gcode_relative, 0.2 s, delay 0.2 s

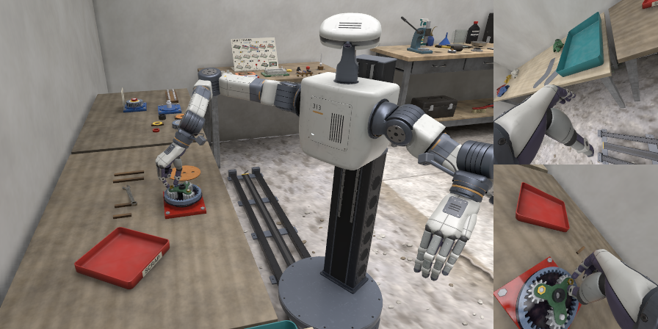R 532 -351 88, -1 0 -100, 98 -18 -1, 5, tips 15 32 124, 15 61 125, 6 43 74, -10 40 66, -22 39 59. L 409 472 188, 0 0 -100, -100 0 0, 96, tips 15 12 123, 21 -106 124, 4 -106 125, -13 -107 122, -28 -104 102. Base. Camera 1121 652 705, -62 -65 -44, -72 69 -1

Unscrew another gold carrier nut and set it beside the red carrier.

T1 G91 G1 X0.0 Y0.0 Z0.0 A-0.3 B-0.2 C-23.2 S8.0
T1 M100 (thumb) 0.2 1.2 -0.5
